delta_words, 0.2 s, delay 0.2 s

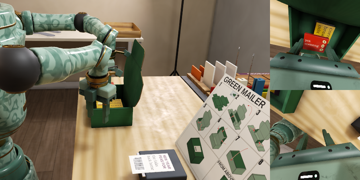R -103 420 766, -1 100 9, 86 6 -50, 50. L -99 424 1053, 0 100 2, 19 2 -98, 74. Base. Camera 542, 2 39 92, 100 -4 0

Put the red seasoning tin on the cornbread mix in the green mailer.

R right 0 L right 11 down 44 near 27 tipnear 1 cw 1 close 3 B500500500
